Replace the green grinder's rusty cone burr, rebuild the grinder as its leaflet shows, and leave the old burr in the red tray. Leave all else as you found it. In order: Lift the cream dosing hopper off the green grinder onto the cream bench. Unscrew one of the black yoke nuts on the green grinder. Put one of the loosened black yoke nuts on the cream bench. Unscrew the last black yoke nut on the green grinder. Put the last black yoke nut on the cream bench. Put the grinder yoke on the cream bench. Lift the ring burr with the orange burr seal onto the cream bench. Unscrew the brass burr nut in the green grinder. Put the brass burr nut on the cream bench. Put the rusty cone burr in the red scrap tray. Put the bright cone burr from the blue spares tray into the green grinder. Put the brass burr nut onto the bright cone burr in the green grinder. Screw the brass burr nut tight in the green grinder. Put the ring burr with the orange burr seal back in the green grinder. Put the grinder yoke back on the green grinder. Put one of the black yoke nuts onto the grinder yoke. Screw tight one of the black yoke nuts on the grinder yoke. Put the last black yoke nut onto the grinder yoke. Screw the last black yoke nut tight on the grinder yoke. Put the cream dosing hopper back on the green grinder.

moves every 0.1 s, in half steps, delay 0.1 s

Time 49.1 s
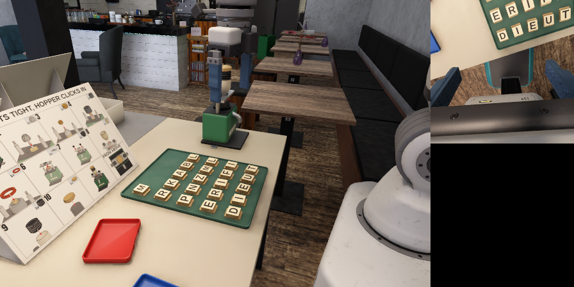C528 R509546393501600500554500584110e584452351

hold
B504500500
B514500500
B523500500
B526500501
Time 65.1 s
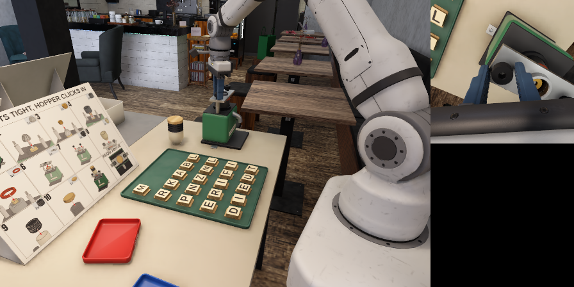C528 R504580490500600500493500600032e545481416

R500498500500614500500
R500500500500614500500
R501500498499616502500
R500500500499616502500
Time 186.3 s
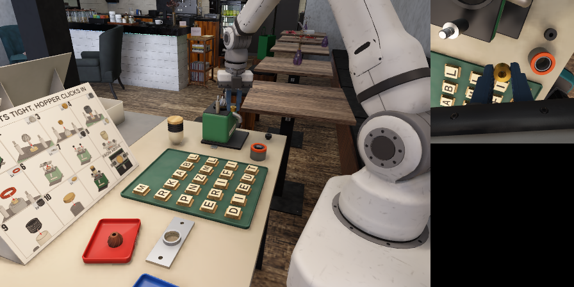C528 R516582480500600500599500513021e551474410

R473458585500466500500
R471488590500464500500
R473510585500466500500
R483526554502478501500
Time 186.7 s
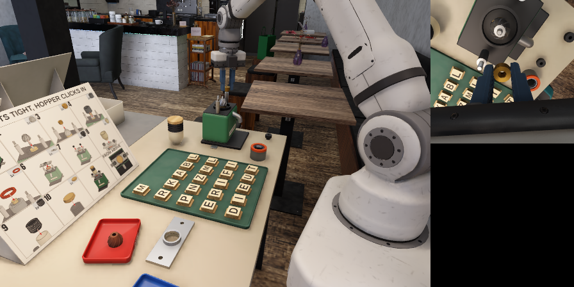C528 R510575498500600499593500537021e547485422

R494532522
R499520502
hold
R500500500
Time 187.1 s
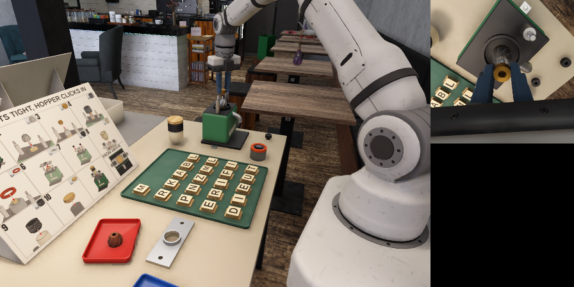C528 R508580503500600500590500543021e546488424

hold
R500500500
R500506500
R500512500
R500514500
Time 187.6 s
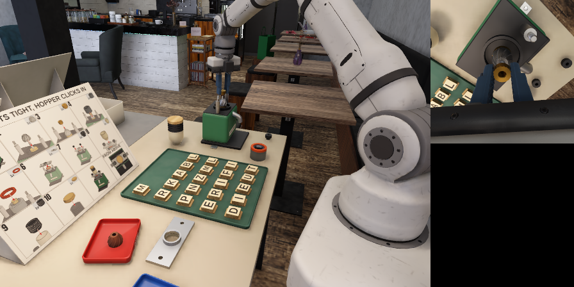C528 R508581503500600500590500543021e546489424

R500514500
R500514500
R500512500500508500500
R500508500500546500500
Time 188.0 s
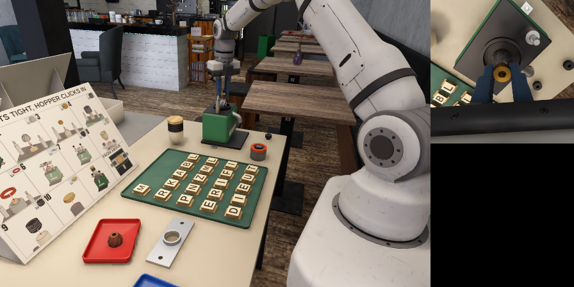C528 R508584503500600500591500541021e545490425

R502504501500588500500
R502504501500608500500
R500504500499610502500
R500504500499610502500
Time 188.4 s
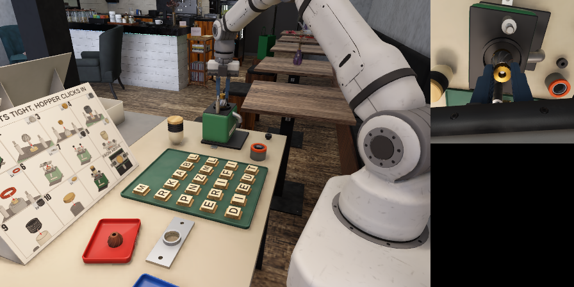C528 R508584503500600500595500470021e545490425

R500504500499612502500
R500504500499612502500
R500504500499612502500
R500504500500612500500
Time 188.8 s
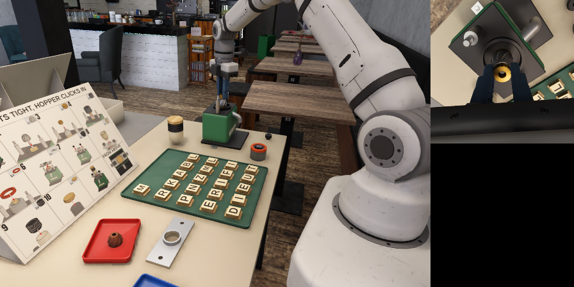C528 R508584503500600500542500409021e545490425

R500504500500612500500
R500504500502612501500
R500504500502612501500
R500504500499612502500
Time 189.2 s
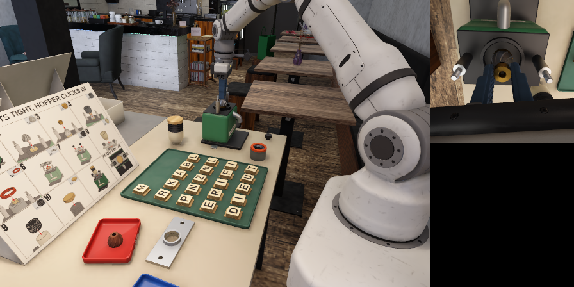C528 R508584503500600500460500408021e545490425

R500504500499604502500
R500504500500566500500
R500504500500524500500
hold
